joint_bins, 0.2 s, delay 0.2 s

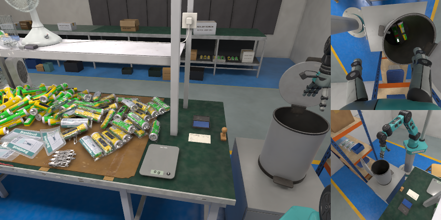R joints 57 29 79 0 71 -12, 305 -437 507, 0 -1 -100, 71 -71 1, 106, tips 0 -61 123, 19 63 123, 0 63 123, -19 63 123. Camera 49 505 921, 70 -48 -52, -57 -82 -1

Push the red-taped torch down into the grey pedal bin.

127 139 114 130 133 138 244 128 133 129 128 123 128 128 123 128 128 122 128
